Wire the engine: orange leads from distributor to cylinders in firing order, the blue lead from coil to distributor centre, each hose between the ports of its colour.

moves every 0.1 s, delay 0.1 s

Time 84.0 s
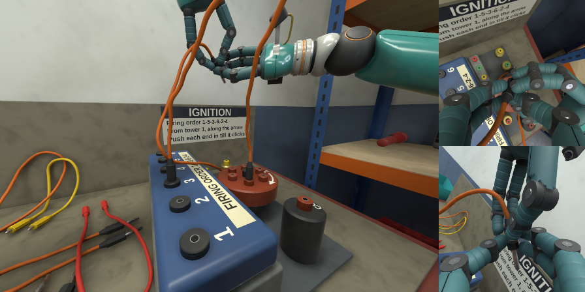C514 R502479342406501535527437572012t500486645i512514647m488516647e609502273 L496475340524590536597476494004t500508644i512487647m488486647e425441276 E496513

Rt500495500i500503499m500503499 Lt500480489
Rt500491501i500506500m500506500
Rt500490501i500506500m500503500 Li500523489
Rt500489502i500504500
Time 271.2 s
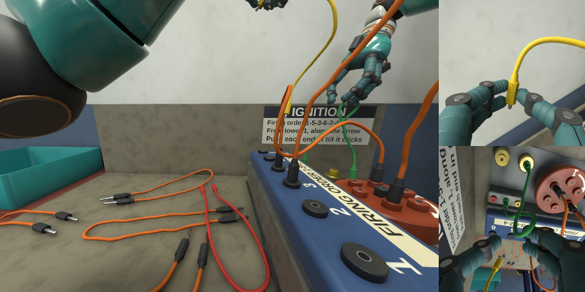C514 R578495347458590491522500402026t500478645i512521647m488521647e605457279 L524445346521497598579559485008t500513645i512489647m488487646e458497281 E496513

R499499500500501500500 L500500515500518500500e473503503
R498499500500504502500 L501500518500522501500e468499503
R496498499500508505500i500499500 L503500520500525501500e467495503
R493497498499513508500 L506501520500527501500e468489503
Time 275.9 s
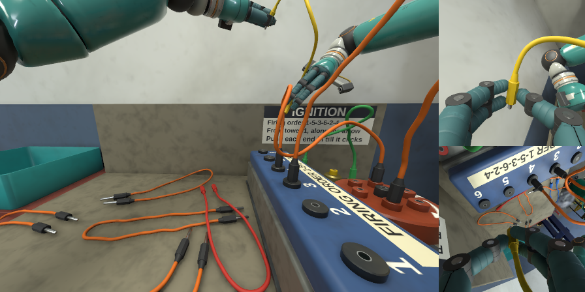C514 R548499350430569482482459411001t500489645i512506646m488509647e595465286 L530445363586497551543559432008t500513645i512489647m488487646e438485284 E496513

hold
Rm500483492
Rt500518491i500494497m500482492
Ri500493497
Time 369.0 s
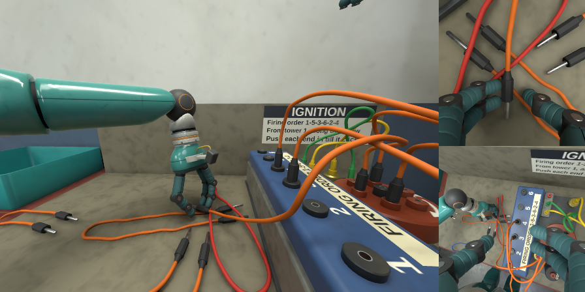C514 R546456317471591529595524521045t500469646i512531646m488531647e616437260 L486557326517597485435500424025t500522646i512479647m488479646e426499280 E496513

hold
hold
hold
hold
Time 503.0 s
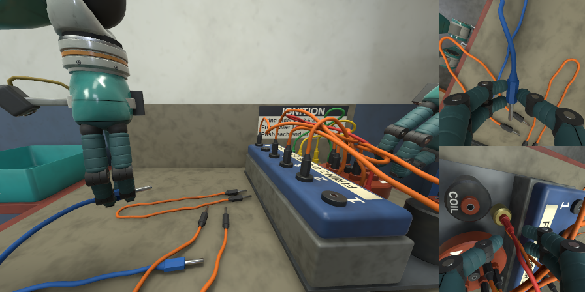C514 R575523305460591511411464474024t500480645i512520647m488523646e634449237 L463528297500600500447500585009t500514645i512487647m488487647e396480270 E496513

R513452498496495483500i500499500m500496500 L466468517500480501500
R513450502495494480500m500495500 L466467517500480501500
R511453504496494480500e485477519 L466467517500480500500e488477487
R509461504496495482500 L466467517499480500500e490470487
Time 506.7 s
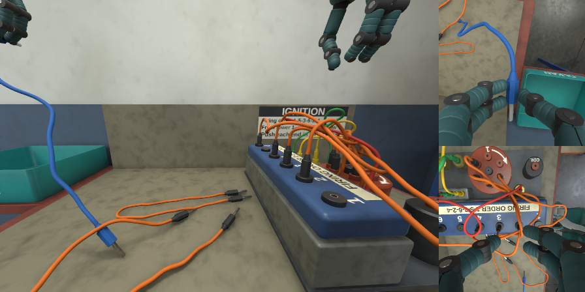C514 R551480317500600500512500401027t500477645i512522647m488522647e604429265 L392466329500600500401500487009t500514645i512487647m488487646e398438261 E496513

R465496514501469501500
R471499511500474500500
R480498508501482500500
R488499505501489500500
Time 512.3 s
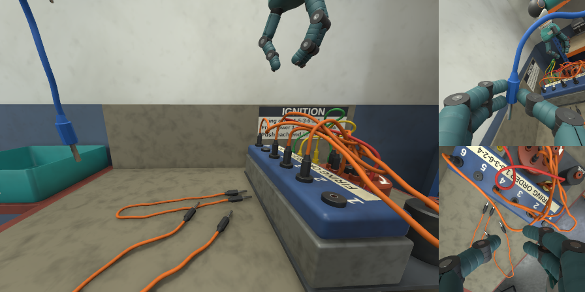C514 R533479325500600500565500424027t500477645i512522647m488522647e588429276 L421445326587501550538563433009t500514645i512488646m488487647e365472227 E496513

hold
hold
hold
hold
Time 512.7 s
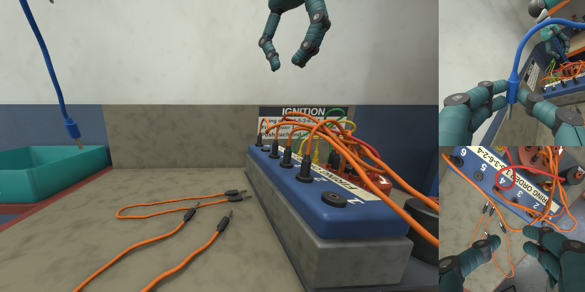C514 R533479325500600500565500424027t500477645i512522647m488522647e588429276 L421445326587501550538563433009t500514645i512488646m488487647e365472227 E496513

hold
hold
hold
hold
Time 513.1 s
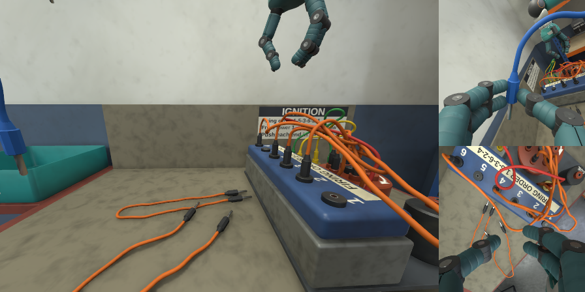C514 R533479325500600500565500424027t500477645i512522647m488522647e588429276 L421445326587501550538563433009t500514645i512488646m488487647e365472227 E496513

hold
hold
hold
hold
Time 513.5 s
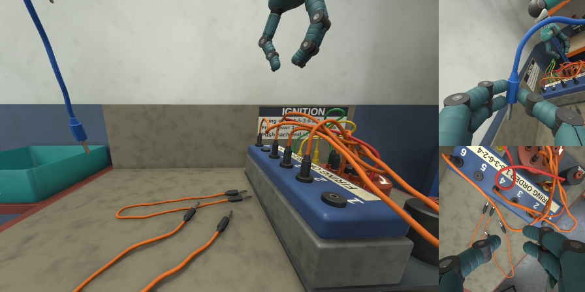C514 R533479325500600500565500424027t500477645i512522647m488522647e588429276 L421445326587501550538563433009t500514645i512488646m488487647e365472227 E496513

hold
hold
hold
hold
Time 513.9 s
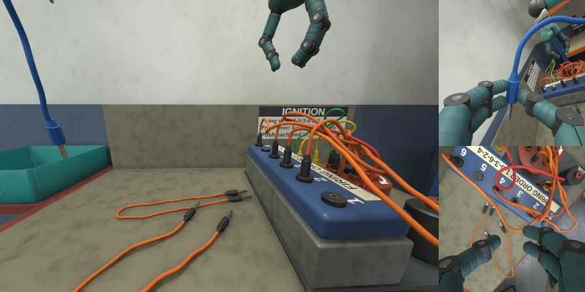C514 R533479325500600500565500424027t500477645i512522647m488522647e588429276 L421445326587501550538563433009t500514645i512488646m488487647e365472227 E496513

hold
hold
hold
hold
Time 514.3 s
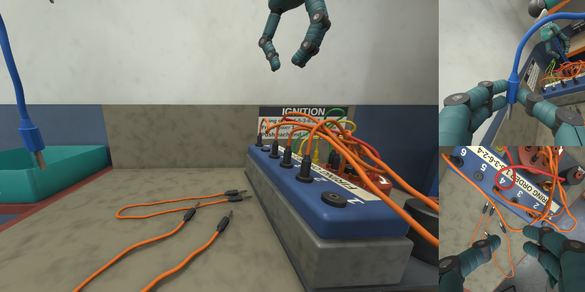C514 R533479325500600500565500424027t500477645i512522647m488522647e588429276 L421445326587501550538563433009t500514645i512488646m488487647e365472227 E496513

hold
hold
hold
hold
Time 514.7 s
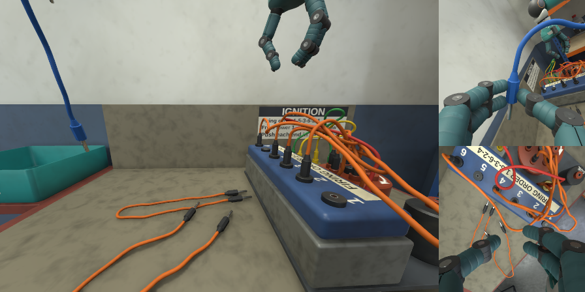C514 R533479325500600500565500424027t500477645i512522647m488522647e588429276 L421445326587501550538563433009t500514645i512488646m488487647e365472227 E496513

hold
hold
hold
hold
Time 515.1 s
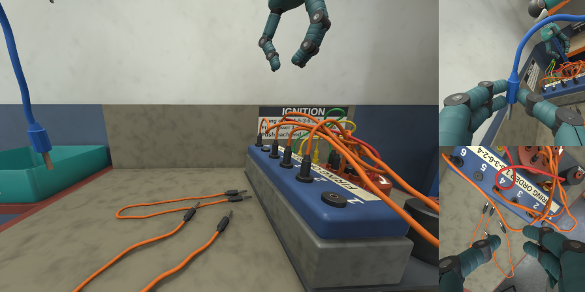C514 R533479325500600500565500424027t500477645i512522647m488522647e588429276 L421445326587501550538563433009t500514645i512488646m488487647e365472227 E496513

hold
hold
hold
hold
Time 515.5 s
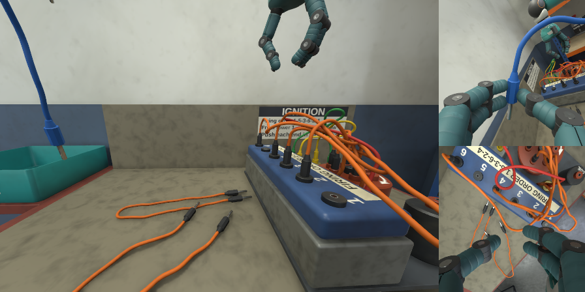C514 R533479325500600500565500424027t500477645i512522647m488522647e588429276 L421445326587501550538563433009t500514645i512488646m488487647e365472227 E496513

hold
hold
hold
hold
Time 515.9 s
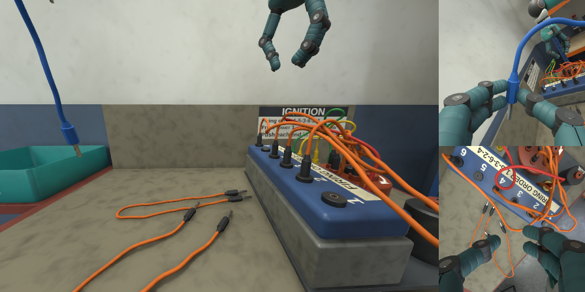C514 R533479325500600500565500424027t500477645i512522647m488522647e588429276 L421445326587501550538563433009t500514645i512488646m488487647e365472227 E496513

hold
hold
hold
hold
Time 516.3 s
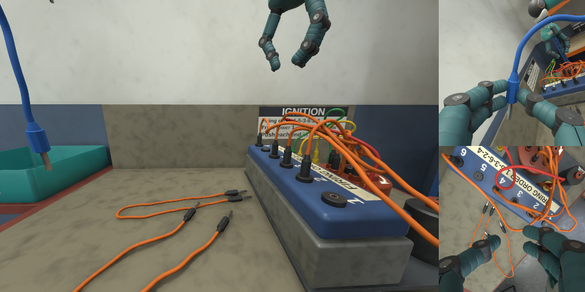C514 R533479325500600500565500424027t500477645i512522647m488522647e588429276 L421445326587501550538563433009t500514645i512488646m488487647e365472227 E496513

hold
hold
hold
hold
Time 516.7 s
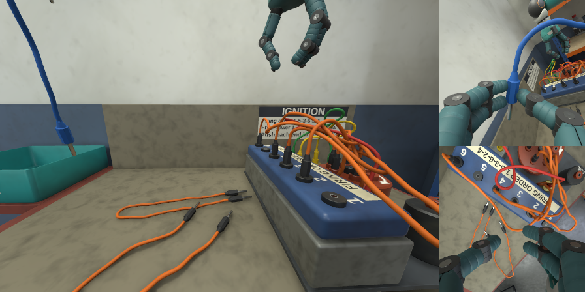C514 R533479325500600500565500424027t500477645i512522647m488522647e588429276 L421445326587501550538563433009t500514645i512488646m488487647e365472227 E496513

Li500511496m500512495
hold
hold
hold
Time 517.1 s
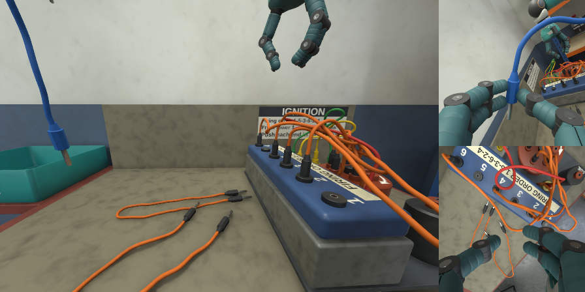C514 R533479325500600500565500424027t500477645i512522647m488522647e588429276 L421445326587501550538563433009t500514645i512488647m488487647e365472227 E496513

hold
hold
hold
hold
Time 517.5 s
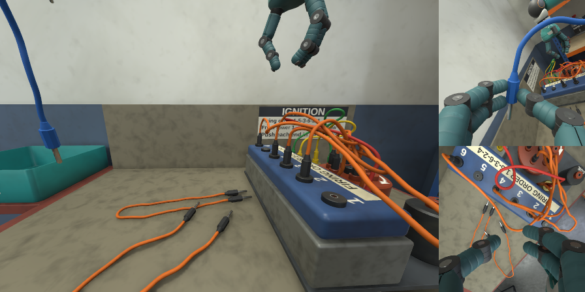C514 R533479325500600500565500424027t500477645i512522647m488522647e588429276 L421445326587501550538563433009t500514645i512488647m488487647e365472227 E496513

hold
hold
hold
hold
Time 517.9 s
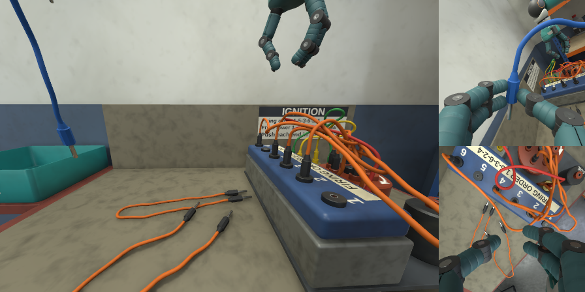C514 R533479325500600500565500424027t500477645i512522647m488522647e588429276 L421445326587501550538563433009t500514645i512488647m488487647e365472227 E496513

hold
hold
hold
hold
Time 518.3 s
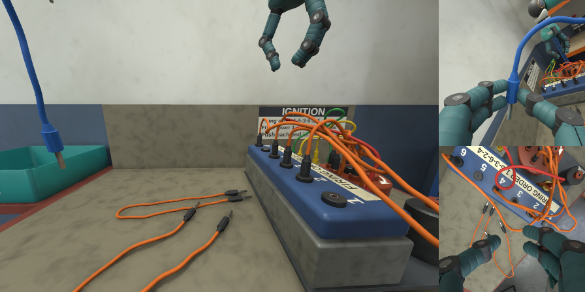C514 R533479325500600500565500424027t500477645i512522647m488522647e588429276 L421445326587501550538563433009t500514645i512488647m488487647e365472227 E496513

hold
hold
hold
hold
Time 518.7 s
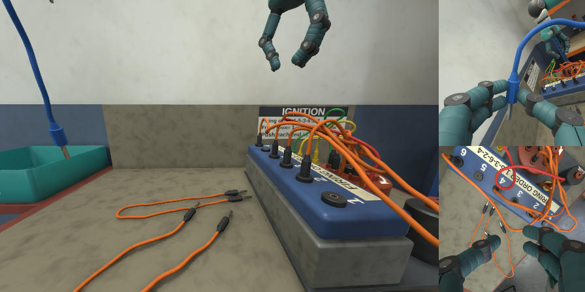C514 R533479325500600500565500424027t500477645i512522647m488522647e588429276 L421445326587501550538563433009t500514645i512488647m488487647e365472227 E496513

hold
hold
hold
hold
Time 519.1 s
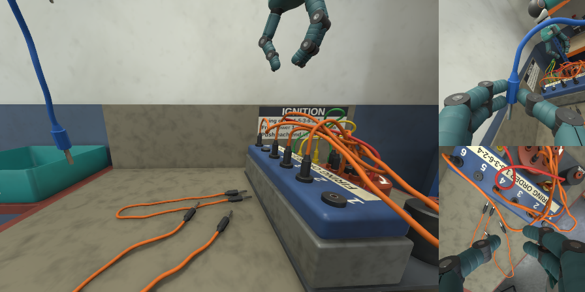C514 R533479325500600500565500424027t500477645i512522647m488522647e588429276 L421445326587501550538563433009t500514645i512488647m488487647e365472227 E496513

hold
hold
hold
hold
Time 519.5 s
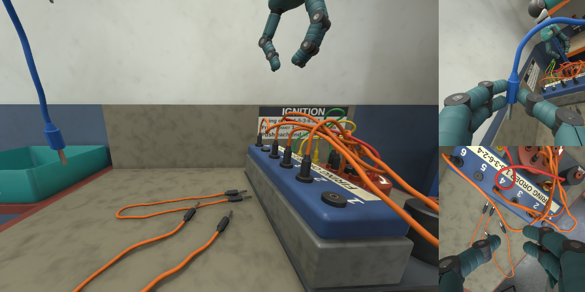C514 R533479325500600500565500424027t500477645i512522647m488522647e588429276 L421445326587501550538563433009t500514645i512488647m488487647e365472227 E496513

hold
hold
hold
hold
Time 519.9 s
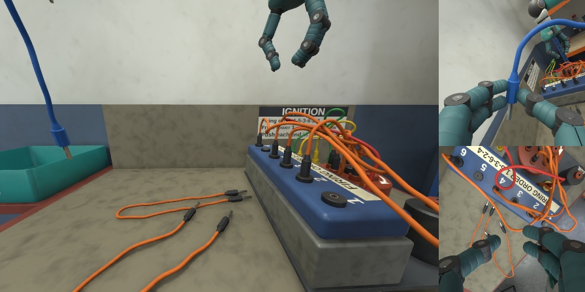C514 R533479325500600500565500424027t500477645i512522647m488522647e588429276 L421445326587501550538563433009t500514645i512488647m488487647e365472227 E496513

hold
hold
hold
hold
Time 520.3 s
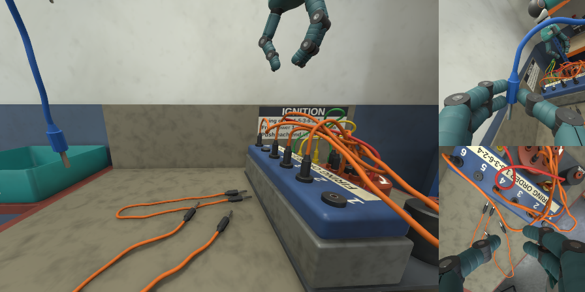C514 R533479325500600500565500424027t500477645i512522647m488522647e588429276 L421445326587501550538563433009t500514645i512488647m488487647e365472227 E496513

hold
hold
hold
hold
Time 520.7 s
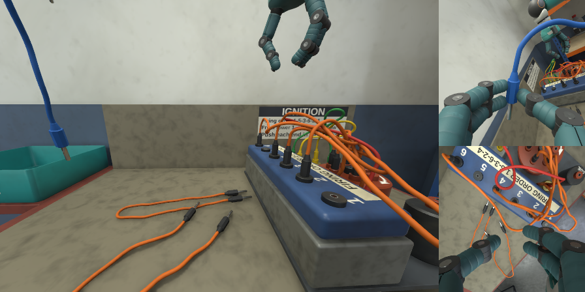C514 R533479325500600500565500424027t500477645i512522647m488522647e588429276 L421445326587501550538563433009t500514645i512488647m488487647e365472227 E496513

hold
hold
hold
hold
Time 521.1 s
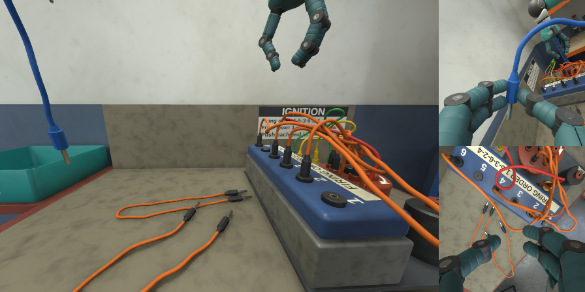C514 R533479325500600500565500424027t500477645i512522647m488522647e588429276 L421445326587501550538563433009t500514645i512488647m488487647e365472227 E496513

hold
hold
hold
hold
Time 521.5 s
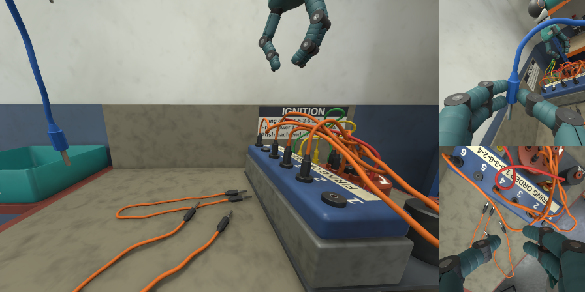C514 R533479325500600500565500424027t500477645i512522647m488522647e588429276 L421445326587501550538563433009t500514645i512488647m488487647e365472227 E496513

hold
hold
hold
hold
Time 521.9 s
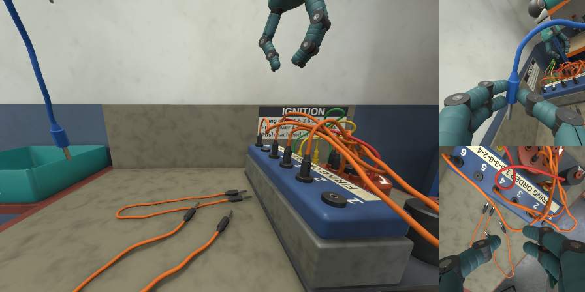C514 R533479325500600500565500424027t500477645i512522647m488522647e588429276 L421445326587501550538563433009t500514645i512488647m488487647e365472227 E496513

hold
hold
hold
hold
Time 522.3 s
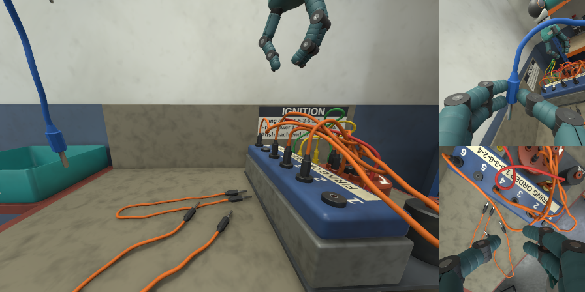C514 R533479325500600500565500424027t500477645i512522647m488522647e588429276 L421445326587501550538563433009t500514645i512488647m488487647e365472227 E496513

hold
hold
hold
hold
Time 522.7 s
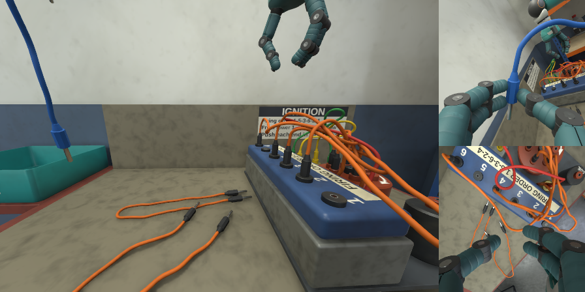C514 R533479325500600500565500424027t500477645i512522647m488522647e588429276 L421445326587501550538563433009t500514645i512488647m488487647e365472227 E496513

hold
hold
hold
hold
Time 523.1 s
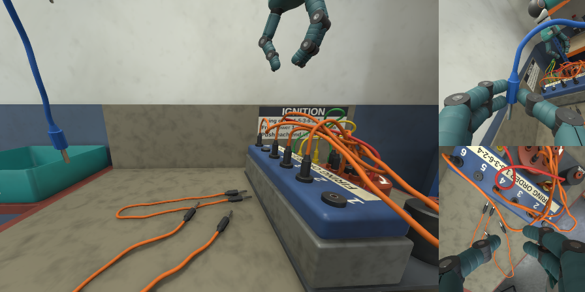C514 R533479325500600500565500424027t500477645i512522647m488522647e588429276 L421445326587501550538563433009t500514645i512488647m488487647e365472227 E496513

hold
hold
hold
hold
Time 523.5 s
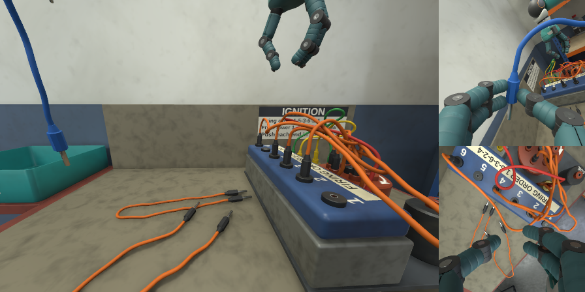C514 R533479325500600500565500424027t500477645i512522647m488522647e588429276 L421445326587501550538563433009t500514645i512488647m488487647e365472227 E496513

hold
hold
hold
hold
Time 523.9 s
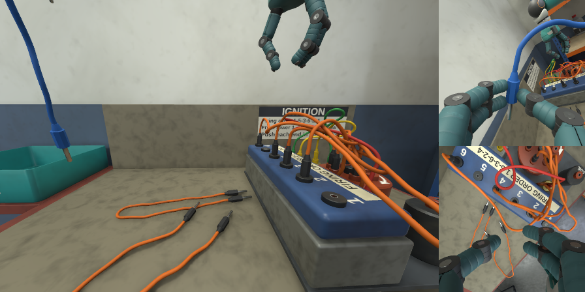C514 R533479325500600500565500424027t500477645i512522647m488522647e588429276 L421445326587501550538563433009t500514645i512488647m488487647e365472227 E496513

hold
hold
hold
Ri500499500m500499500
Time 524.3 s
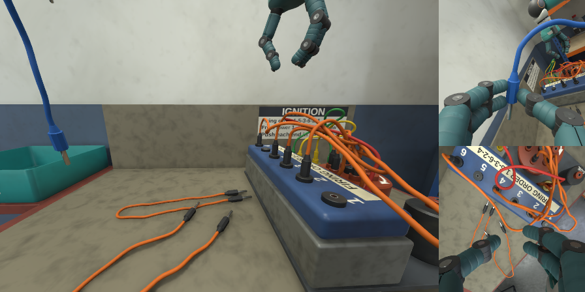C514 R533479325500600500565500424027t500477645i512522647m488522647e588429276 L421445326587501550538563433009t500514645i512488647m488487647e365472227 E496513

Rt500502499i500497499m500498499 L502500500
Rt500506498i500495498m500495498 L504500501e500504501
Rt500501500i500499500m500499500 L507500503e501507505
L511500504e502508508
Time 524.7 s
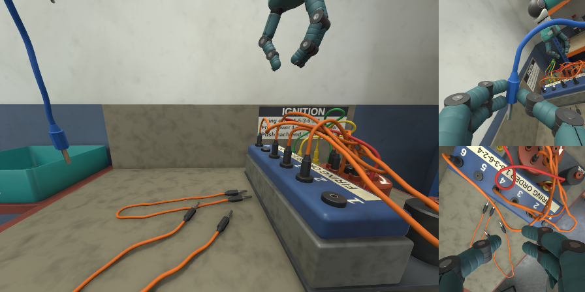C514 R533479325500600500565500424023t500479645i512519646m488520646e588429276 L422444326586501550538563433009t500514645i512488647m488487647e366472228 E496513

Ri500502501m500502501 L516498505e504508511
R499500500500500501500 L519500506e505510513
R494504500500502502500 L523499508e507512518
R489509501500504504500 L527501510t500487494i500510496m500513494e508515520
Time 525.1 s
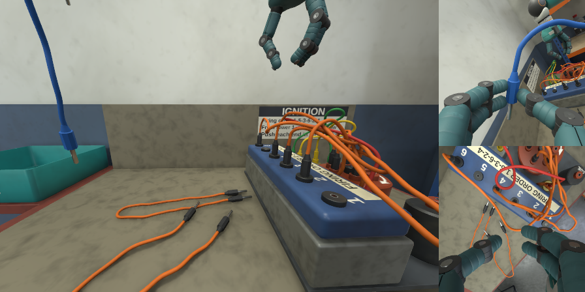C514 R532479325499600500564501423024t500479645i512520647m488520646e588430276 L429445329587501550538563432009t500514645i512488647m488487647e368478235 E496513

R482512501500506506500 L531499512500499500500e510512522
R477515500501508508500 L534499513e511505522
R474516500501508509500 L536498512e511499520
R474517500500508509500 L536500512e512497520
